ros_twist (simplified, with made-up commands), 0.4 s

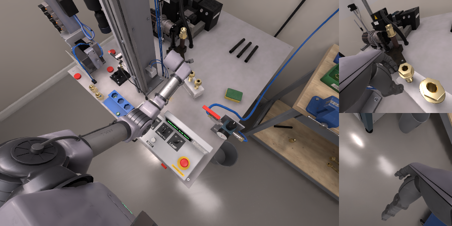R 8 -413 589, -67 -19 -72, 74 -5 -68, 96, tips 15 -12 123, 26 106 124, 5 106 125, -16 106 122, -40 102 103. L 677 348 958, 19 -16 -97, -67 -74 -1, 41, tips 15 -19 124, 23 -75 125, 5 -74 125, -11 -40 66, -27 -38 59. Base. Head 40 68. Camera 204 36 1635, 29 24 -93, 64 -77 0

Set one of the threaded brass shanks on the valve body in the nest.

right_twist: {linear: {x: 0.000, y: 0.000, z: 0.000}, angular: {x: 0.00, y: 0.00, z: 0.00}}
right_gripper: {position: 0.096}
right_thumb: {thumb_x: 0.000, thumb_y: 0.000, thumb_z: 0.000}
right_index: {index_x: 0.000, index_y: 0.000, index_z: 0.000}
right_middle: {middle_x: 0.000, middle_y: 0.000, middle_z: 0.000}
right_ring: {ring_x: 0.000, ring_y: 0.000, ring_z: 0.000}
right_little: {little_x: 0.000, little_y: 0.000, little_z: 0.000}
left_twist: {linear: {x: 0.002, y: 0.000, z: -0.010}, angular: {x: -0.02, y: 0.00, z: 0.01}}
left_gripper: {position: 0.040}
left_thumb: {thumb_x: 0.000, thumb_y: 0.000, thumb_z: 0.000}
left_index: {index_x: 0.000, index_y: 0.000, index_z: 0.000}
left_middle: {middle_x: 0.000, middle_y: 0.000, middle_z: 0.000}
left_ring: {ring_x: 0.000, ring_y: 0.000, ring_z: 0.000}
left_little: {little_x: 0.000, little_y: 0.000, little_z: 0.000}
cmd_vel: {linear: {x: 0.000, y: 0.000}, angular: {z: 0.000}}
head: {pan: 0.00, tilt: 0.00}
